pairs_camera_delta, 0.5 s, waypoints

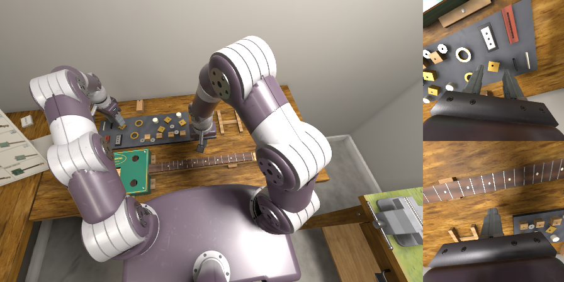R -32 11 761, 0 48 88, -99 12 -6, 0. L -434 -92 846, 0 49 87, -91 -36 20, 44. Base. Camera 782, 0 -48 -88

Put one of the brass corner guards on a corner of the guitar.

R: position x=+0 y=+0 z=+0 | L: position x=+1 y=+17 z=+39 rotation rx=+0.6 ry=-0.1 rz=-0.3 | base forward=+0 left=+0 turn_left=+0.0
